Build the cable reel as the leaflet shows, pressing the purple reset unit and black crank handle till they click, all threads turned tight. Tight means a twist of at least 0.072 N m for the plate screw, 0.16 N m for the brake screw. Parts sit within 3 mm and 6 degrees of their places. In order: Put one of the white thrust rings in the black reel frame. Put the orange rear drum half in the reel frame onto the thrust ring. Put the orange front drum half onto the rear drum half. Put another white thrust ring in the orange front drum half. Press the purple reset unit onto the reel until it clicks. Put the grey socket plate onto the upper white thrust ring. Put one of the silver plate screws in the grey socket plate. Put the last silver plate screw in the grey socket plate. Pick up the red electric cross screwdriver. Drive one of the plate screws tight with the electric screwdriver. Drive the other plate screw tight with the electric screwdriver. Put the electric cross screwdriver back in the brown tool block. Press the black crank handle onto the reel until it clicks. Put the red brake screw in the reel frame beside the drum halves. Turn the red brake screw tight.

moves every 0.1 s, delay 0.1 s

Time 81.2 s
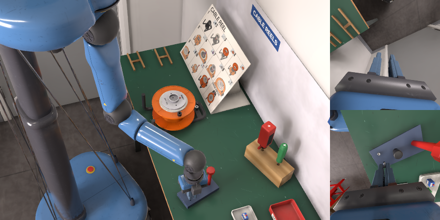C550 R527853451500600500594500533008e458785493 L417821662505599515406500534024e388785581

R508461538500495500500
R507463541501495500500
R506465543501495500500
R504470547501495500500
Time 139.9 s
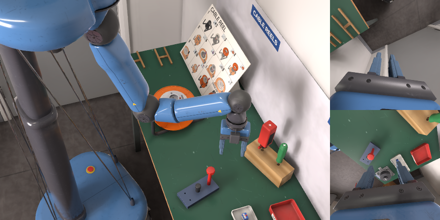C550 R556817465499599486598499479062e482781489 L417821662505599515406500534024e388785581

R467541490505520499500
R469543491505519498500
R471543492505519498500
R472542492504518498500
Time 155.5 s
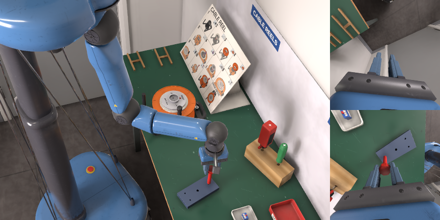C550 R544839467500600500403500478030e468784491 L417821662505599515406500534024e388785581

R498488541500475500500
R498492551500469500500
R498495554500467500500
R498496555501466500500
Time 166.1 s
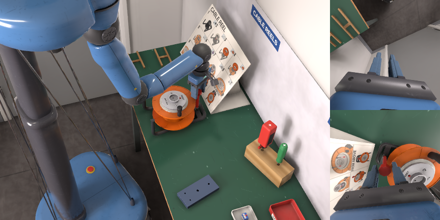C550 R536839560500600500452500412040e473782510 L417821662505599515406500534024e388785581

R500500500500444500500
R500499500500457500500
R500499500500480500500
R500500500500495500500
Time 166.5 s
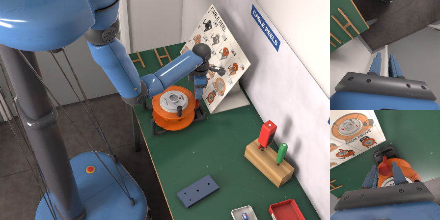C550 R536839560500600499510499401040e473782510 L417821662505599515406500534024e388785581

hold
hold
R500500499500500500460
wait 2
R500499500
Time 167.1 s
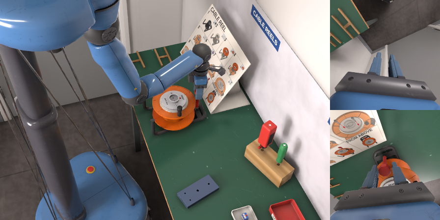C550 R536840560500600499511499401031e473782510 L417821662505599515406500534024e388785581

hold
hold
R500499500500513500500
R500499500500535500500
R500499500500550500500
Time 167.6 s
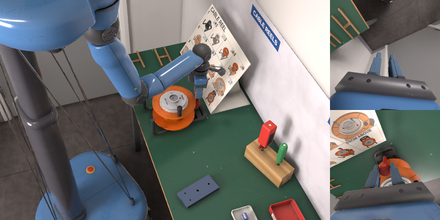C550 R536840560500600499496499400030e473782510 L417821662505599515406500534024e388785581

R500499500500555500500
R500499500500556500500
R500500500500556500500
R500500500500556500500
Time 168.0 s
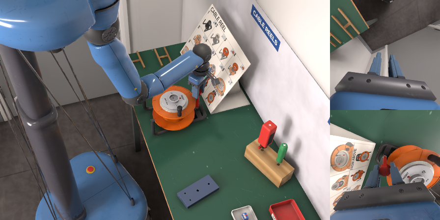C550 R536840560500600500424500436030e474782510 L417821662505599515406500534024e388785581

R500500500500556500500
R500500500500556500500
R500500500500556500500
R499500500500556500500
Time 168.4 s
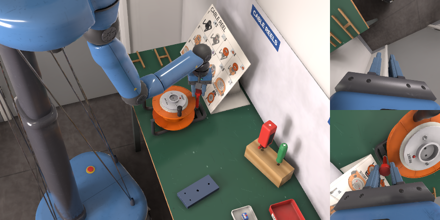C550 R536840560500600500401500515030e473782510 L417821662505599515406500534024e388785581

R499500500500556500500
R499500500500556500500
R499500500500556500500
R499500500500556501500
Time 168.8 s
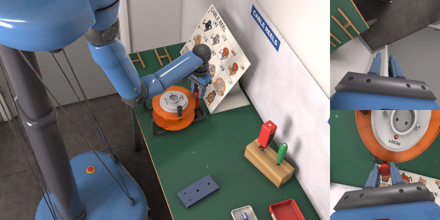C550 R536840560500600501445500584030e473782510 L417821662505599515406500534024e388785581

R499500500500556501500
R499500500500556501500
R499500500500556501500
R499500500500556501500
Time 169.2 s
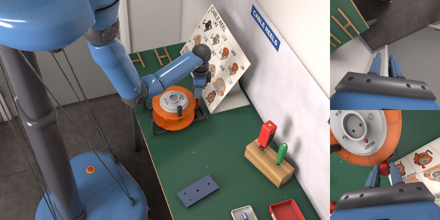C550 R536840560501600501527499596030e473782510 L417821662505599515406500534024e388785581

R499500500500556500500
R499500500499556500500
R499500500500556501500
R499500500500555501500
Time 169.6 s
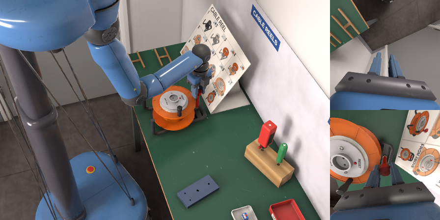C550 R536840560501600500590499544030e473782510 L417821662505599515406500534024e388785581

R499500500500556501500
R499500500500556501500
R499500500500556501500
R499500500500543501500
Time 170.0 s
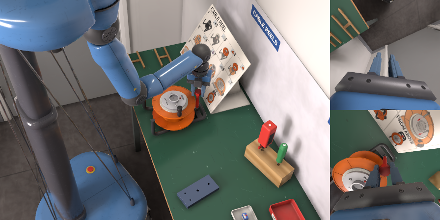C550 R536840560501600500592499462030e473782510 L417821662505599515406500534024e388785581

R500500500500521501500
hold
hold
R500500500500500500510
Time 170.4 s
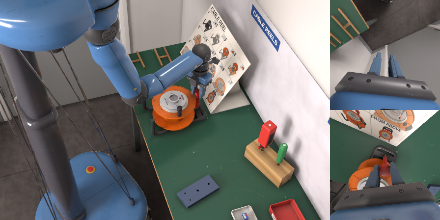C550 R536840560501600499578499437030e473782510 L417821662505599515406500534024e388785581

hold
hold
hold
hold
hold
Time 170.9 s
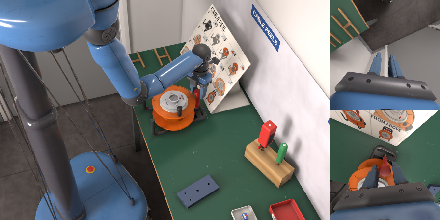C550 R536840560500600499577499437040e473782510 L417821662505599515406500534024e388785581

R500499500500496500500
R500499500500476500500
R500500500500455500500
R499500500500446500500
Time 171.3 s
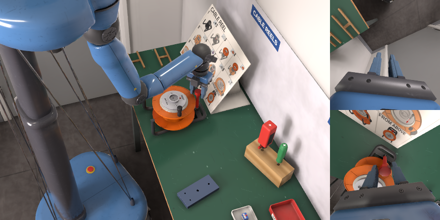C550 R536840560501600500595499467040e473782510 L417821662505599515406500534024e388785581

R499500500500445501500
R500500500500444501500
R501500500500444500500
R500499500500444500500
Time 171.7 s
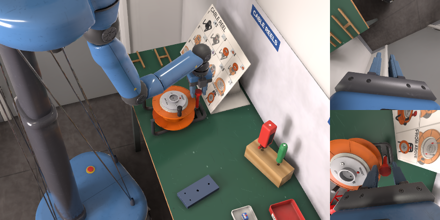C550 R536840560500600500587500549040e473782510 L417821662505599515406500534024e388785581

R499499500500444500500
R500500500500444500500
R500500500500444500500
R500500500500444500500
